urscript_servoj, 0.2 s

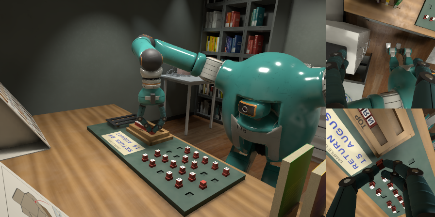R joints 128 82 -95 112 -72 82 95, 472 -249 92, -5 1 -100, -74 67 5, 4, tips 0 -10 145, 12 13 146, -12 8 145. L joints 150 97 -72 118 -46 115 -25, 329 277 321, 0 -1 -100, -1 -100 1, 126, tips 0 75 145, 12 -74 147, -12 -74 147. Torso joints 366. Base. Camera 1002 219 376, -75 -60 -29, -63 77 4
servoj([2.2409, 1.4384, -1.6606, 1.9461, -1.2554, 1.4347, 1.6594]) # right
rq_move(248) # right
set_thumb([0.000, -0.010, 0.145]) # right
set_index([0.012, 0.013, 0.146]) # right
set_middle([-0.012, 0.008, 0.145]) # right
servoj([2.6172, 1.6852, -1.2578, 2.0589, -0.8072, 2.0060, -0.4450]) # left
rq_move(0) # left
set_thumb([0.000, 0.075, 0.145]) # left
set_index([0.012, -0.074, 0.147]) # left
set_middle([-0.012, -0.074, 0.147]) # left
set_torso([0.366])
set_base([0.000, 0.000, 0.0000])

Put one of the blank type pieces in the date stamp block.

servoj([2.2262, 1.5561, -1.6580, 2.0281, -1.2662, 1.4474, 1.6245]) # right
rq_move(255) # right
set_thumb([0.000, -0.006, 0.143]) # right
set_index([0.012, 0.006, 0.144]) # right
set_middle([-0.012, 0.007, 0.145]) # right
servoj([2.6171, 1.6853, -1.2580, 2.0588, -0.8081, 2.0066, -0.4457]) # left
